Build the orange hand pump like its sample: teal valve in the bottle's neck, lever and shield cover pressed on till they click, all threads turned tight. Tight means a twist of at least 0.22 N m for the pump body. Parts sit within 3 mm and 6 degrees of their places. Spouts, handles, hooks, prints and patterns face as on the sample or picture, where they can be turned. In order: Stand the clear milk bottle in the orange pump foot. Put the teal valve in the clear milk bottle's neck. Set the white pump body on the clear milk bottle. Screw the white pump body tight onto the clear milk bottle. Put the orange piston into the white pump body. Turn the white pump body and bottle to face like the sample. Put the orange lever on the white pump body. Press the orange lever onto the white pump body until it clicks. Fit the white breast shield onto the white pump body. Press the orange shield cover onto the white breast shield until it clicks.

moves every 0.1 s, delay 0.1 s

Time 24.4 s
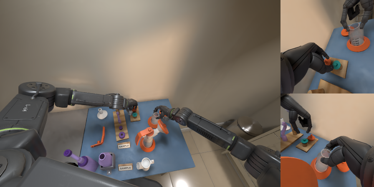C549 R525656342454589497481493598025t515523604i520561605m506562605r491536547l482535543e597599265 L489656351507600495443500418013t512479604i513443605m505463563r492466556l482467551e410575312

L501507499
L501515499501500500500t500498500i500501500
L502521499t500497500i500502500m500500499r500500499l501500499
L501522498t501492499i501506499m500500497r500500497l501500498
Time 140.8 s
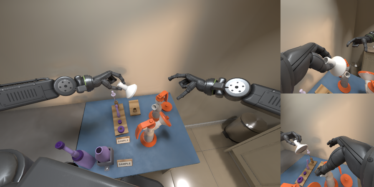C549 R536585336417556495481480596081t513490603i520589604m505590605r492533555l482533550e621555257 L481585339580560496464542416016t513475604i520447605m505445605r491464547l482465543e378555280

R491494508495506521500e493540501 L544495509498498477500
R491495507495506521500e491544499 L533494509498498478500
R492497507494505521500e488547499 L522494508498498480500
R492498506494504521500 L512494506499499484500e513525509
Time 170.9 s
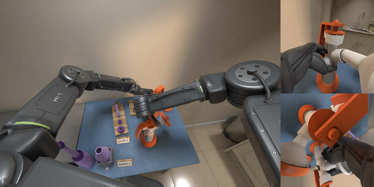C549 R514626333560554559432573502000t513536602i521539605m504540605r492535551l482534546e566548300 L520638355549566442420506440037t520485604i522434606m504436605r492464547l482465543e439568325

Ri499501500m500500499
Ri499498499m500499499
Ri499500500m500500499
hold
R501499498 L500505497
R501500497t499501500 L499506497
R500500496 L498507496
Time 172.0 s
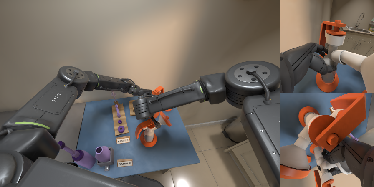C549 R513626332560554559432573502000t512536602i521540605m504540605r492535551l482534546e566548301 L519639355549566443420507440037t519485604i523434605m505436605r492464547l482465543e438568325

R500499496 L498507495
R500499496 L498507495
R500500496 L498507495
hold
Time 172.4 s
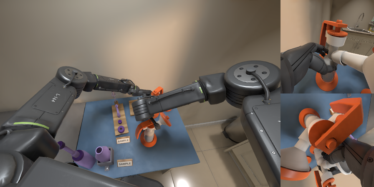C549 R513626330560554559432573502000t512536602i521539605m504540605r492535551l482534546e566548301 L519639354549565443420508440037t519485604i524435605m505436605r492464547l482465543e437569324

hold
hold
R501499501 L499507497499503503500
R501498503i499500500m500500499 L500506497499506503500
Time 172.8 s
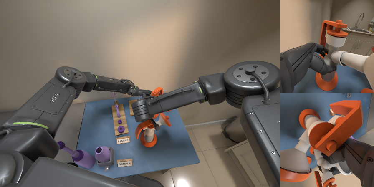C549 R513626329560554559432573502000t512536602i521539605m504540605r492535551l482534546e566548301 L518639354550565443421508440037t519485604i524435605m505436605r492464547l482465543e436569324

R501498504i499498499m500499500 L500506498499509503500
R501498504 L501506497499509502500
R502499503i499497499 L500507497
R503500502i499500500m500500499
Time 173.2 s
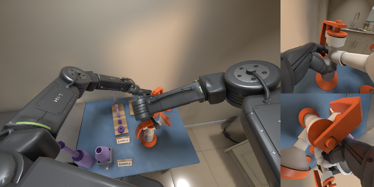C549 R513625331560554559432573502000t512536602i521539605m504540605r492535551l482534546e566548301 L518639354546566440417508445037t518485604i524435605m505436605r492464547l482465543e439569325

R503500502 L499507496499502503500
R503501502
hold
hold
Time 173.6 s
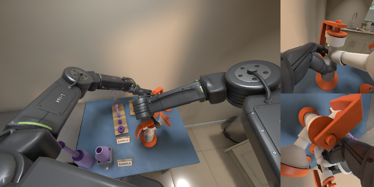C549 R513625331560554559432573502000t512536602i520540605m504541605r492535551l482534546e566548301 L518639354544566438415508448037t519485604i523434605m505435605r492464547l482465543e441569325

hold
R503499501 L499507496499502502500
R503498501 L499507496499503502500
R504498501 L500507496499504502500
R504498501 L500507496499505503500
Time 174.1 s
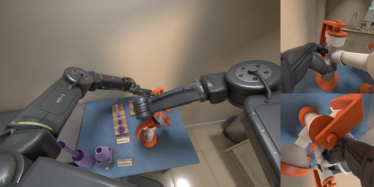C549 R513625332559554560432573502000t512536602i520540605m504541605r492535551l482534546e567548301 L518639354543565438415508449037t519484604i523434605m505435605r492464547l482465543e441570325

R504498501 L499507496499505503500
R504497501 L499507496
R504497501 L499507496499504502500
R504498501 L499507496499505502500
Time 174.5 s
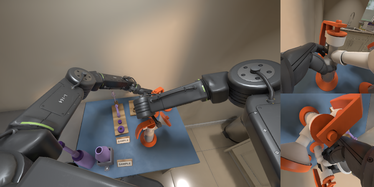C549 R514624332559554560432573502000t512536602i520540605m504541605r492535551l482534546e567547300 L519639354541565436413507452037t519484604i523434605m505435605r492464547l482465543e443570325

R504498501 L499507496500505502500
R504498501 L499507495500505503500e507508498
R503499500
Rt500501500
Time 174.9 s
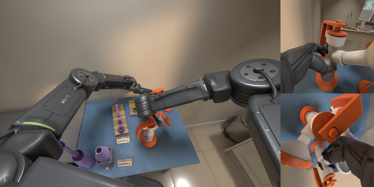C549 R515624332560554560432573502000t512536602i520540605m504541605r492535551l482534546e568546300 L519639354539565435411508455037t519485604i523434605m505435605r492464547l482465543e445571325

L499507496
hold
hold
R501501501
R501502502
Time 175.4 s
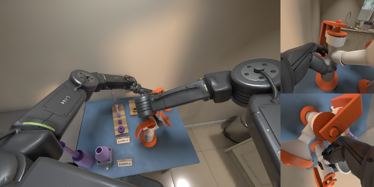C549 R515624332560554559432573502000t512536603i520540605m504541605r492535551l482534546e568546300 L519639354537565434410508457037t519485604i523434605m505435605r492464547l482465543e445572325

R501503502
R501503503
R501503503
R501503503
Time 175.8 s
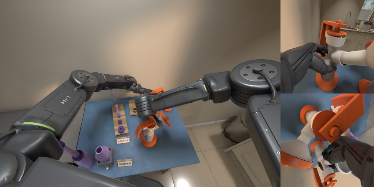C549 R515624333560554560432573502000t512536603i520540605m504541605r492535551l482534546e568547300 L519639354537566434410508457037t518485604i523434605m505435605r492464547l482465543e446572325

R502503504
R502504504
R502504504m500498499
R502504504
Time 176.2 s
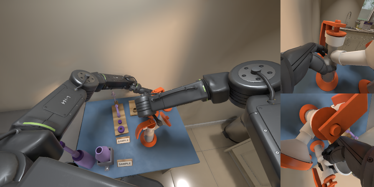C549 R515625333559554560432573502000t512536602i520540605m504542605r492535550l482534546e568548300 L519639354537566434410507457037t518484604i523434605m505435605r492464547l482465543e446572325

hold
Rl500500501
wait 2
R502501504t500500499 L499507495499500502500
R501501504
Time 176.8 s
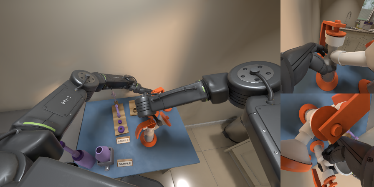C549 R515626334559554560432573502000t512536602i520540605m505542605r492534550l482534546e568548301 L519639355537566434410507457037t518484604i523434605m505435605r492464547l482465543e446572325

R500501505 L499507495499499502500
R500501505
R499501505 L499507495500499502500
Ri500498499m500496499 L499508495500499501500
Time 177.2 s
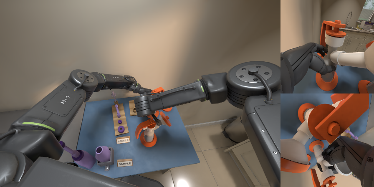C549 R514626334559554560432573501000t512535602i520540605m505542605r492534550l482534546e567548301 L519639354538565434411507455037t517484604i523434605m505434605r492464547l482465543e445572325

R500502505t500501500 L499508495500498501500
R499502505
R499502505m500497499 L500508495500498502500
R499502505
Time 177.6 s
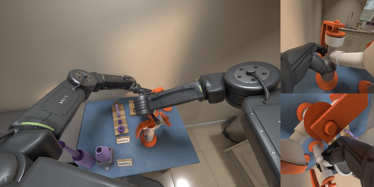C549 R513626335559554560432573501000t512534602i520537604m505540605r492534550l482534546e566549301 L518639355539565435412507454037t516484604i523434605m505434606r492464547l482465543e444572325

hold
hold
Rt500502499
hold
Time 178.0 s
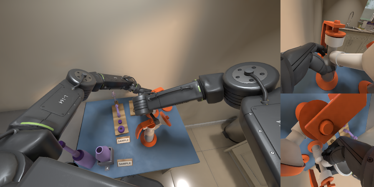C549 R512626336559554560432573502000t512534602i520537604m505540605r492534549l482534546e566549301 L518639355539566436412507453037t515484604i523434605m506434606r492464547l482465543e444571325

hold
R502501504
R501501506 L500508496499499501500
R499502506
R499502507
R499502507e494501501
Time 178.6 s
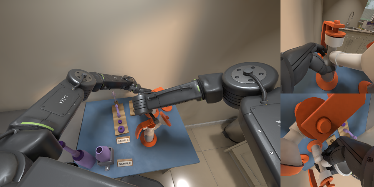C549 R512626336559554560432573502000t512534602i520537604m505540605r492534549l482534546e565549301 L518639355540565436412507453037t515484604i523434606m506434606r492464547l482465543e444572325

R499502507t499501499e494500501
R500503507i501501500e494501501
R500502507
R500502506
